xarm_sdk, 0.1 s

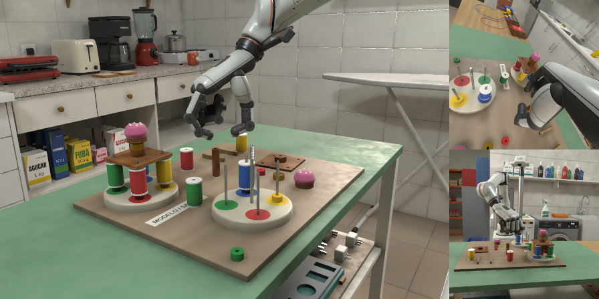R 637 6 112, -11 9 -99, 59 80 0, 21, tips 24 36 154, 24 96 157, 9 62 103, -14 58 87, -31 56 80. Camera 157 641 339, 57 -76 -30, -81 -59 -2
arm.set_servo_cartesian([636.6, 6.4, 112.5, 179.8, -8.4, 143.5])
arm.set_gripper_position(132)
arm.move_thumb(23.9, 36.5, 154.3)
arm.move_index(23.8, 96.3, 156.8)
arm.move_middle(9.3, 61.7, 103.1)
arm.move_ring(-14.4, 57.9, 87.3)
arm.move_little(-30.8, 55.8, 80.5)

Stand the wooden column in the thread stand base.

arm.set_servo_cartesian([668.2, -11.8, 97.3, 179.8, -1.8, 148.4])
arm.set_gripper_position(134)
arm.move_thumb(23.5, 36.0, 154.4)
arm.move_index(23.6, 96.4, 156.8)
arm.move_middle(8.3, 62.0, 104.8)
arm.move_ring(-14.4, 57.8, 89.5)
arm.move_little(-30.1, 55.6, 83.1)
